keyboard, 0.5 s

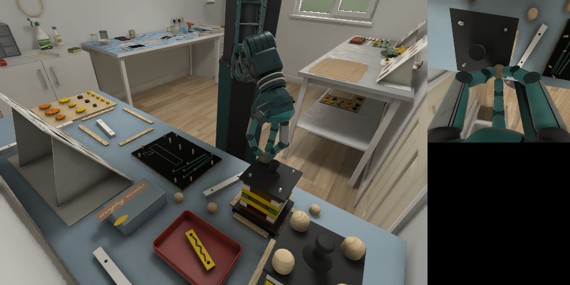R 146 340 444, 2 99 -12, -49 11 86, 14, tips 0 -15 153, 14 8 154, -13 7 152. Base. Camera 501, 2 58 81, 100 -3 0

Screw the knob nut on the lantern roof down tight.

> r3 w1 k1 q44 j5 z8 thumb 0 -6 1 index 5 3 -1 middle -16 9 9
